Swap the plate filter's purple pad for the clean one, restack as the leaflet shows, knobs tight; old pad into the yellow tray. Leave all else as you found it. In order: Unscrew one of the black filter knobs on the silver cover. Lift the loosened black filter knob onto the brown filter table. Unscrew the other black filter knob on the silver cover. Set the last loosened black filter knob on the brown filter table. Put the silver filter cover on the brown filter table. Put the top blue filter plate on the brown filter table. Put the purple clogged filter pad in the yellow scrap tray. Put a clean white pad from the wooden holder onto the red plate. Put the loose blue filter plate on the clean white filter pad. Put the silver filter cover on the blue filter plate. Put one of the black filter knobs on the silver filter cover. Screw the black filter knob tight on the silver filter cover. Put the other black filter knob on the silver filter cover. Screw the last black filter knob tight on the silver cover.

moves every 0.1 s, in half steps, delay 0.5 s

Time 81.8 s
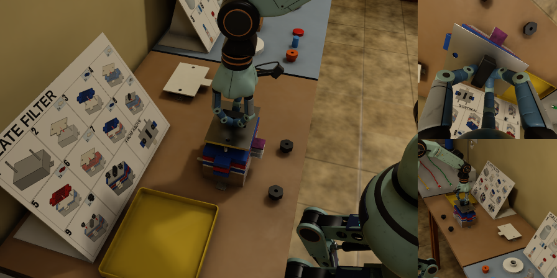C546 R513639399500600500470500404015t500473647i511507643m498507645e586530386

R506496589503502499500
R506496600504500499500i498489496m504481491
R508494603504500499500
R508496603505502498500
R507496605
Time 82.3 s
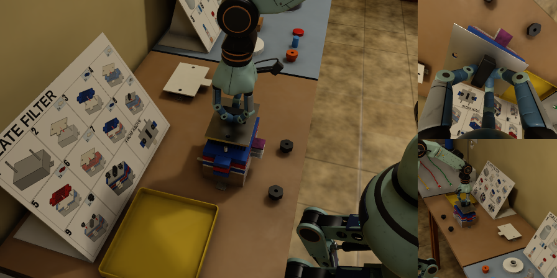C546 R513639404500600500470500404015t500472647i511506644m498506645e585531387

R507500605504502499500i498489496m503482492
R507508598506502500500
R504538576
R503570552
R501588526503500499500
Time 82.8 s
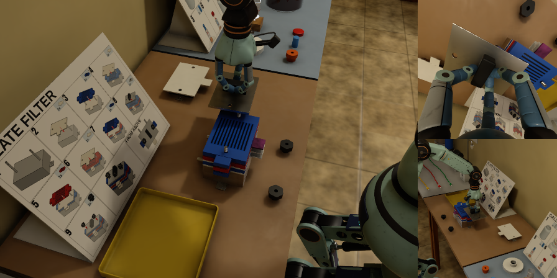C546 R515639431501600502469502405015t500472647i512506643m498506645e581533393

R500592506
R499578496
R499556496
R501534498
R501520498
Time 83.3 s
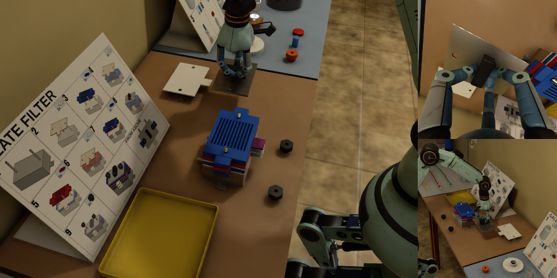C546 R516648454501600504468504405015t500472647i512506643m498506645e573540404

R501514498
R501510498
R500504500
hold
hold
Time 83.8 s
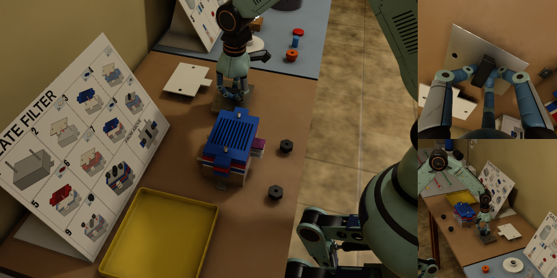C546 R516668455501600504468505405015t500472647i512506643m498506645e565547410

R501496498
R501500498t500518492i498492497m505489495
Rt500506498i499497499m501496499
Rt500499500i501501500m499501500
Rt500497500i503502500m497501500
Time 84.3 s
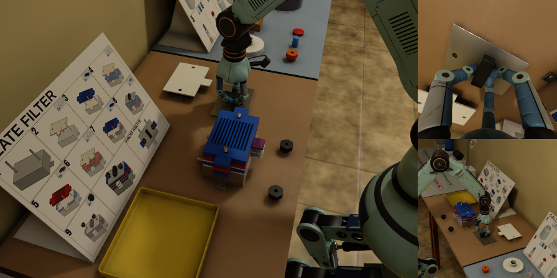C546 R516671455501600505468505405015t500472647i512506643m498506645e564549411

Rt500495500i505502501m495502500
Rt500487499i517509502m473512500
Rt500489499m468514499
Rt500497500i512508502m476509501
Rt500505500m490503501
Rt500507500i502502501m499499501
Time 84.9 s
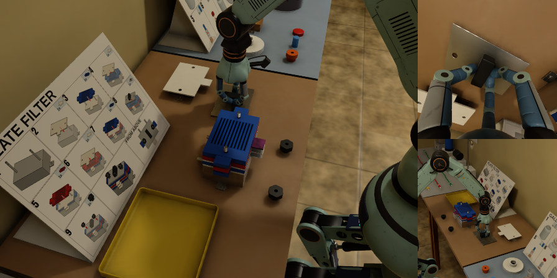C546 R516671455501600505468505405019t500470647i513507644m497508645e564549411

hold
Rm501499500
R500496500
R500482500
R500462500
